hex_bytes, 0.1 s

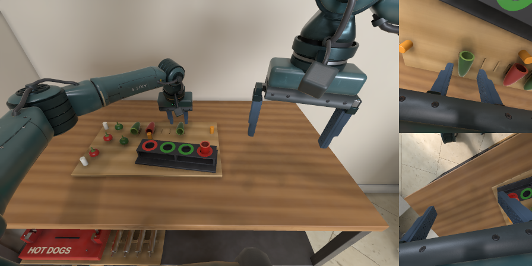R 154 208 244, 0 100 0, -97 0 25, 110. L -77 406 553, 1 97 23, -100 1 1, 44. Base. Camera 482, 0 65 76, 100 0 0

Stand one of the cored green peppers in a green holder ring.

8008008008008008000008008008008008008009A2800800800
